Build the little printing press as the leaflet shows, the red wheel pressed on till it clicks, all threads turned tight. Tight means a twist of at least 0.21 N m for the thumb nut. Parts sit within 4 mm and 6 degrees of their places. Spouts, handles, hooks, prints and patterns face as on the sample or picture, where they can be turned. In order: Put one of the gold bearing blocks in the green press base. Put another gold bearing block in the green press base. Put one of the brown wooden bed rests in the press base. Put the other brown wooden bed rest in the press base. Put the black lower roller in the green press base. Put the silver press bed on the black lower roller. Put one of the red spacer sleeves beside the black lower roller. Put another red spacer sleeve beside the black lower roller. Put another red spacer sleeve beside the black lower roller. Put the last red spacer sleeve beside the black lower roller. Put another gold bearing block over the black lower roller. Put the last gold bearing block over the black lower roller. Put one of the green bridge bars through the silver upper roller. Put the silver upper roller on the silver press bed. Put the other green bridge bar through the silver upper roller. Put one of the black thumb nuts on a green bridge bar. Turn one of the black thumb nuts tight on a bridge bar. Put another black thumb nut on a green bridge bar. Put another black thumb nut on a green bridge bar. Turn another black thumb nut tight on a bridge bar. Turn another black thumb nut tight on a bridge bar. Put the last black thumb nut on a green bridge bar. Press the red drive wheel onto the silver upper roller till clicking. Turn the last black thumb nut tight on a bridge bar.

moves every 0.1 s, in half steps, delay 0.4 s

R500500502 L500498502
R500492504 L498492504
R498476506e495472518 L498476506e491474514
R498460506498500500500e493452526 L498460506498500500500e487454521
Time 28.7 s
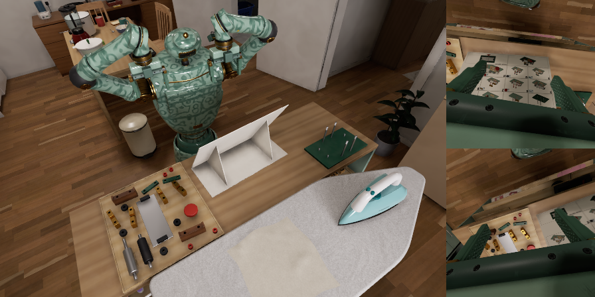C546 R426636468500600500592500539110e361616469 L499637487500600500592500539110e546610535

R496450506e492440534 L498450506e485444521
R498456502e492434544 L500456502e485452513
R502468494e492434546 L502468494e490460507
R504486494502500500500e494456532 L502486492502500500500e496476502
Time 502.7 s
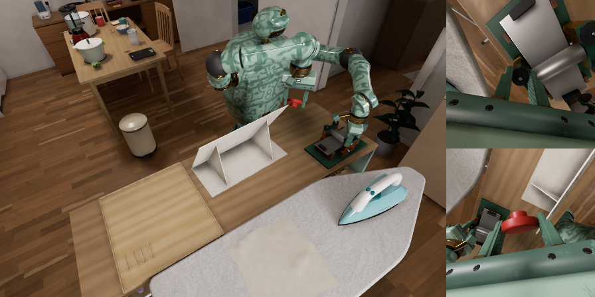C546 R562642442500600500405500532054e493606458 L625700442499600500531500595026e637638514

hold
L500500500
R502502504498498500500 L500500500500496500500
R509508513496494502500 L500500502500484500500
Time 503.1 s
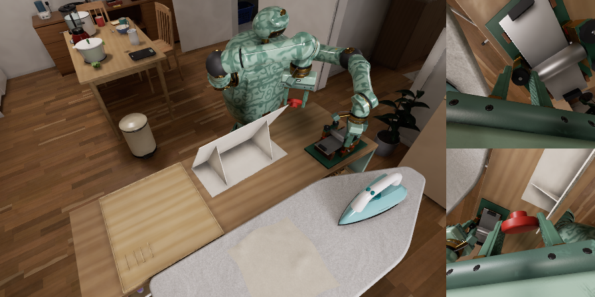C546 R562642442500600500405500532054e493606458 L626700442499600501532500595038e637638514

R521520523490488503500 L500498502500460500500
R534532536484480505500 L500498502500430500500
R542540546478476505500 L498498502502410500500
R545542551476474503500 L498500500502404500500
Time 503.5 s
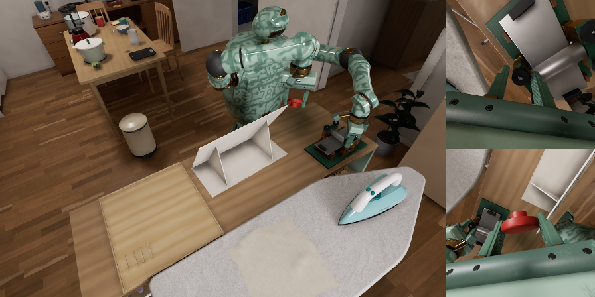C546 R563643443500600499405501531054e493606458 L626700442499600501530500595038e637638514

R547542551476472501500 L500500500502404498500
R547544551476472501500 L500498502500404498500
R549544551476472501500 L500498502500404500500
R549542551476472499500 L500498502500406500500
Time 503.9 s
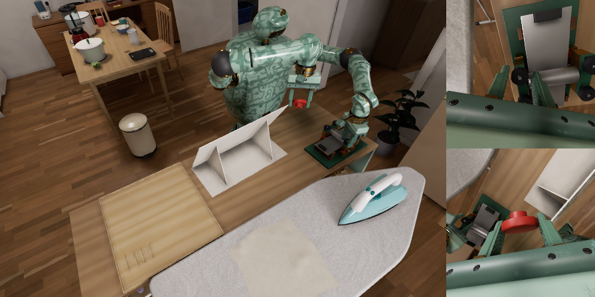C546 R570650450497599486402500517054e498607458 L626700442499600501478499597038e638638514

R551542551476472497500 L500498500502416500500
R551542551476472497500 L498498500502438500500
R551542551476472495500 L498492500500464500500
R551542551476472493500 L500476502
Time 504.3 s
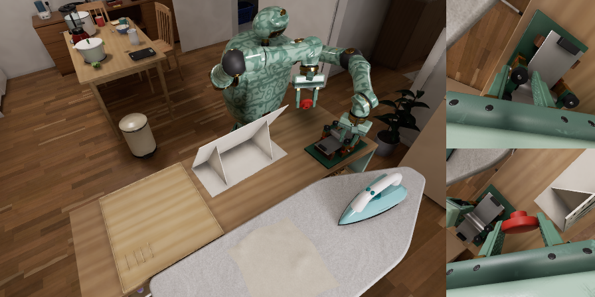C546 R581660461501595468400500497054e508607460 L626700442499600500420499560038e638639514

R551544553476472493500 L500462508500492498500
R551544553478474493500 L497458516500484498500
R551548551478474491500 L495466524500474500500
R550556547481474489500 L496480530500468500500
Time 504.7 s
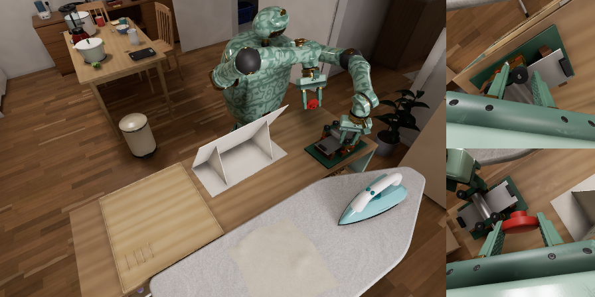C546 R592669471512587453403501477054e520608463 L626699442499600500403498525038e638639514

R544568538482476491500 L496492534500464500500
R533574526488484493500 L494496534500462500500
R519578513494492496500 L494496532502464500500
R508580500496496498500 L494496532502464500500
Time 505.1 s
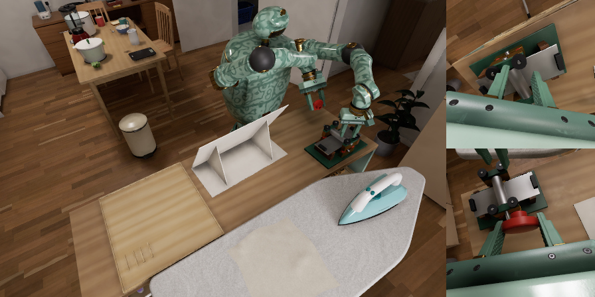C546 R603680482527578443409501458054e533610470 L625691446499600500401499511038e639634516

R502568494 L494496534502462500500
R502548494 L494496534500462500500
R502526496 L494496532500464500500
R502510496 L494498530502466500500
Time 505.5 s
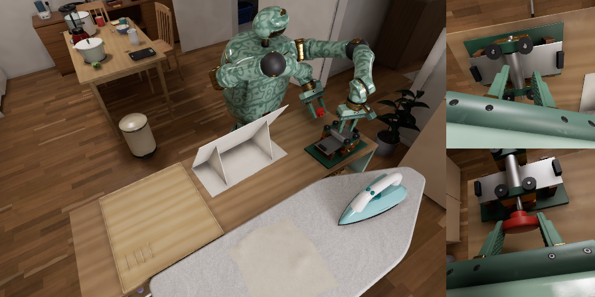C546 R609696487536572440414501449054e545618474 L624690452500600500401500484038e645632522

R500502496 L495504524502474500508
L497514516500486500500
L498516508500494500500
L500512502
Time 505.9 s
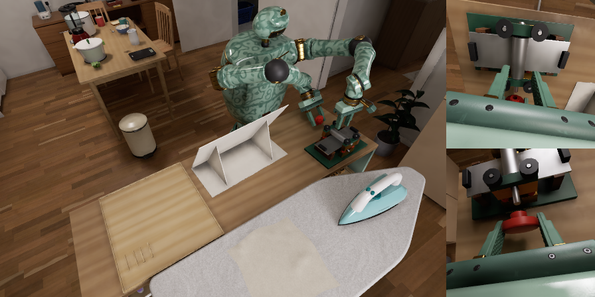C546 R610705486536571440414501449054e549625474 L623690459500600500409499458038e650631526

hold
hold
L498500502
hold
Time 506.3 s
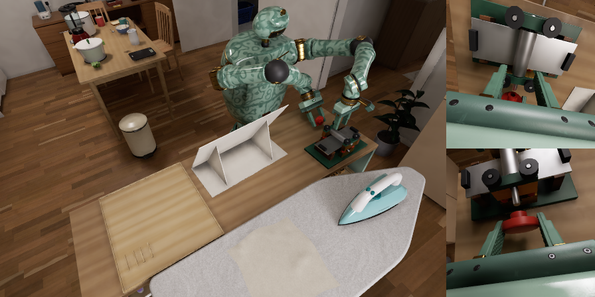C546 R610705485536571440414501449054e549626474 L623692462500600500414499449046e653632528

hold
R502498498 L500516500
R502500494 L500536500
R504502492 L500550500500500498500
R507500490500500498500 L498550500
R506500492 L498540500
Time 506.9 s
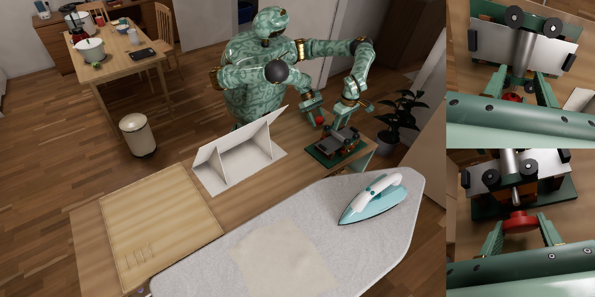C546 R610705485536571440414501449054e549626474 L623693462500600500414500449046e653633528

R504500494 L498524500
L500510500
hold
hold
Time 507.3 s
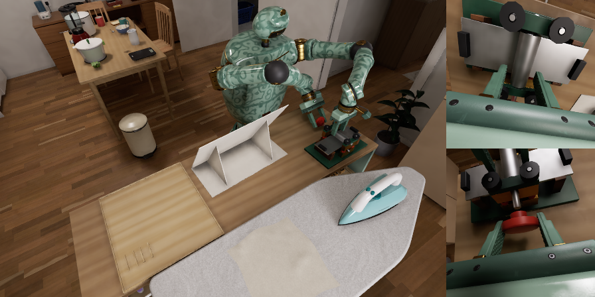C546 R611706483537571440414501449054e548626473 L623703462500600500414500449046e653639527

L498498502500500500460
L498498502500500500460
L500498502500500500466
hold
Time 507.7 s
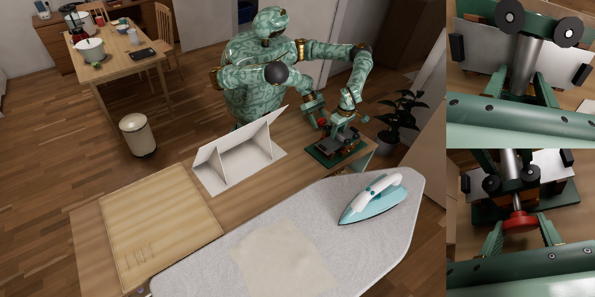C546 R612706483537571440414502449054e548627472 L623706462500600500414500449046e654640527

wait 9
R502498500
R504498496
R504500494
R504500492
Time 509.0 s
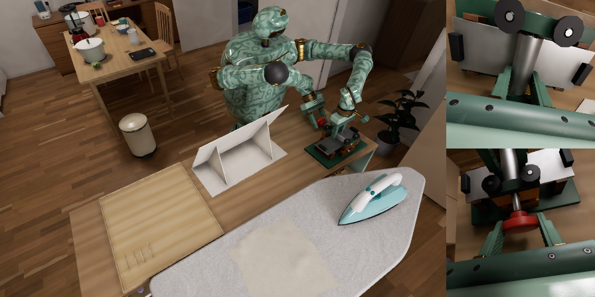C546 R612706482537571440414502449054e548627472 L623706462500600500414500449031e654640527

R504498492
R504498492
R504498492
R504498494
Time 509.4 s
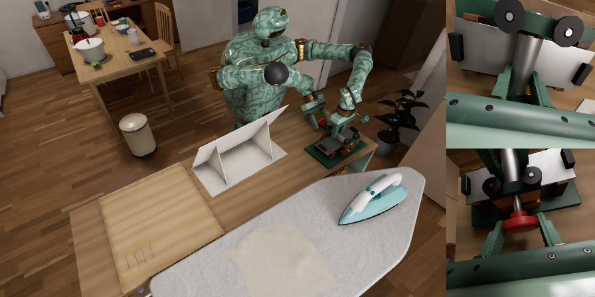C546 R613706481537571440414501449054e548627472 L623706462500600500414500449031e654640527

R504498496
R502498498
R502498500
hold
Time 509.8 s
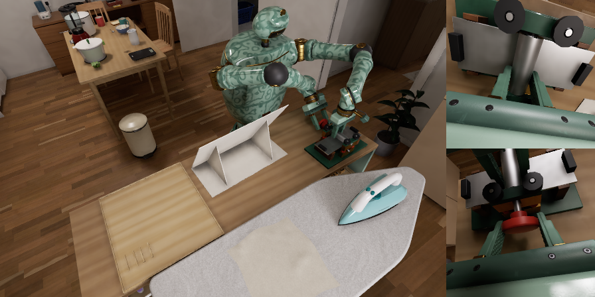C546 R614706480537571440414501449054e548627472 L623706462500600500414500449031e654640527

hold
R502498498 L500498502
R504498496 L498498504
R504498494 L498498506
R504498494 L496498508
hold
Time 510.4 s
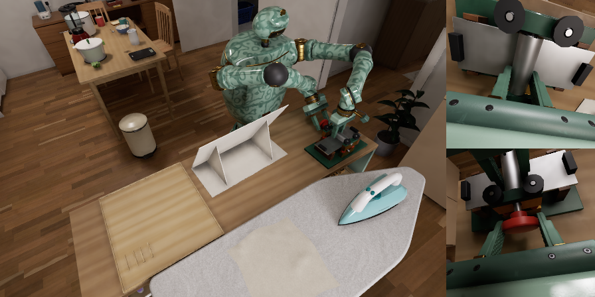C546 R614706479537571440414501449054e548628471 L623706462500600500414500449031e654640527

R504498492
hold
hold
R506498492 L495498510
R509498490
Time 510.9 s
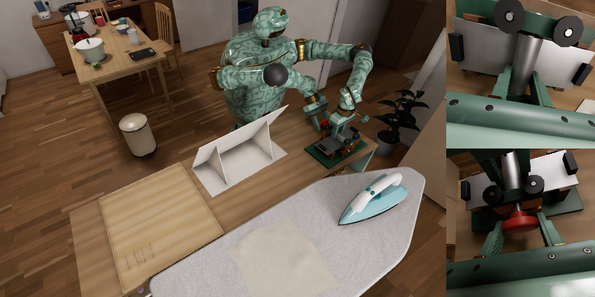C546 R614706479537572441414501448054e547628471 L623706462500600500414500449031e654640527

R509498488 L493498512
R509498486
L493498514
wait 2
R509498490 L493498512
R506498492 L495498510
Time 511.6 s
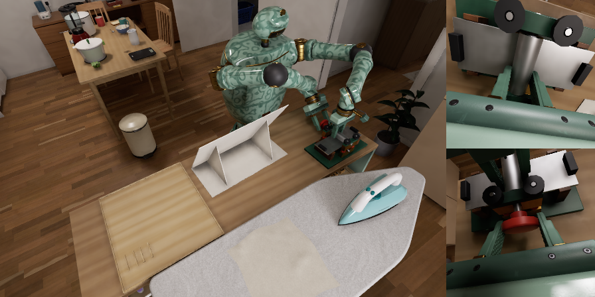C546 R614706478537572441414501449054e547628471 L623706462501600499414500449031e654640527

R504498496 L496498508
R502498498 L498498504
R500498502 L500498502
R500498504
R498498506 L502498500
hold
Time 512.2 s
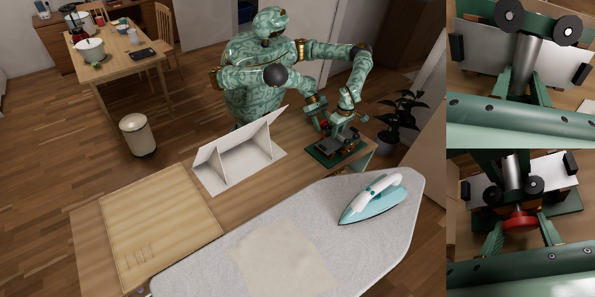C546 R614706478537571441414501448054e547628471 L623706462501600499414500449031e654640527

hold
R500498504 L500498502
R500498502500500500516 L500498502500498500515
hold
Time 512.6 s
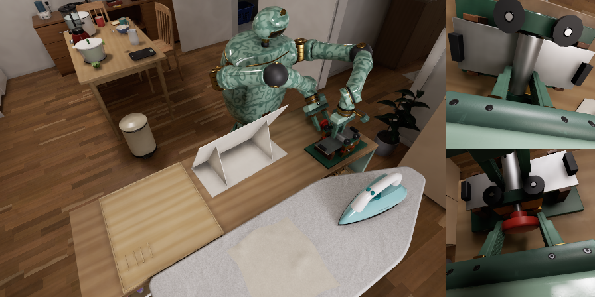C546 R614706478537571441414502448054e547628471 L623706462500600500414500450031e654640527

hold
L498500502
R498498502 L498496502
R496490508 L500482502
R489476519 L500460502
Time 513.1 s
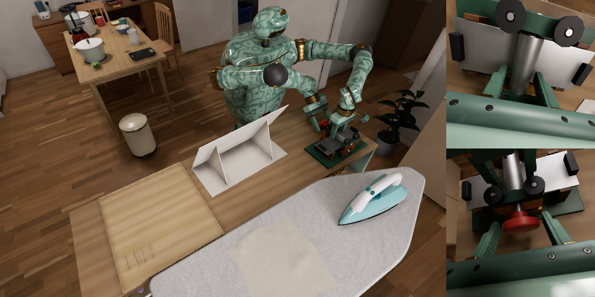C546 R615706479537571441415502448070e547628471 L623706462500600500414500449046e654640527

R478456535 L498430502
R469438548 L498404502
R469424550 L498396502
R469416548 L498402502
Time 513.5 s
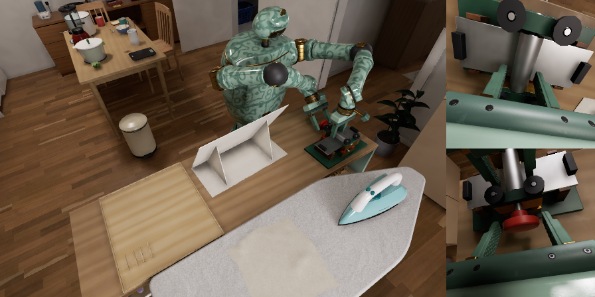C546 R614704480537571441414502448070e547627471 L623703462500600500414500449046e654639527

R474420543500502500500 L498428500
R478430537 L498454500
R485448525 L500478500
R489466515
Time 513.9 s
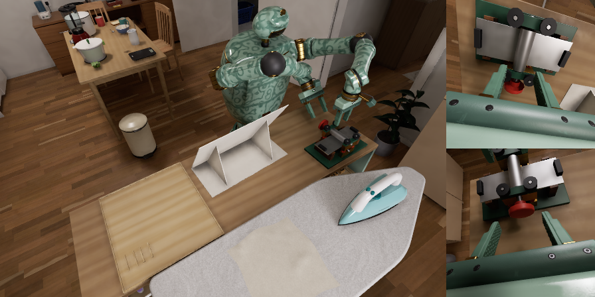C546 R608691489537571441415502448070e544618474 L623684462500600500414500449046e652629529

R496486508
hold
hold
hold
